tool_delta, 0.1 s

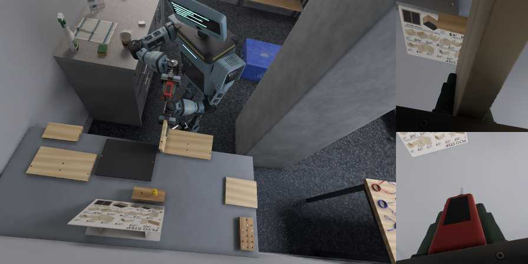R -41 866 724, -9 1 -100, 100 -1 -9, 42. L -51 1144 598, -10 12 -99, 100 0 -10, 18. Base. Camera 2058, 13 87 48, 99 -15 0

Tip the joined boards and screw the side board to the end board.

R499500500500500500490 L509499495501488498482 B500500500
